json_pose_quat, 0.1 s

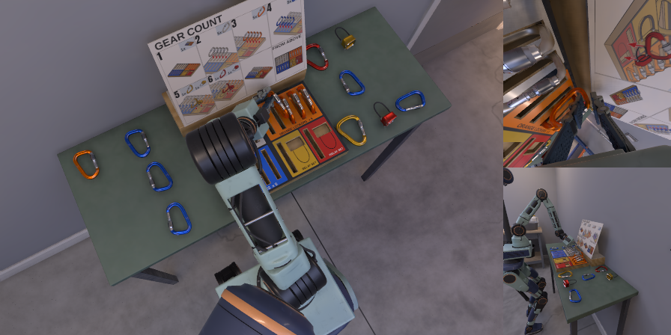R 520 -215 91, 53 -67 -52, 77 13 62, 19. Base. Camera 30 93 1143, 28 -15 -95, -47 -88 0
{"arm": {"position": [0.520, -0.215, 0.091], "rotation": [0.489, 0.661, 0.569, -0.021], "gripper": 0.019}, "base": [0.000, 0.000, 0.000]}

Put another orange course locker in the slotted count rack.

{"arm": {"position": [0.520, -0.208, 0.098], "rotation": [0.488, 0.663, 0.568, -0.018], "gripper": 0.024}}
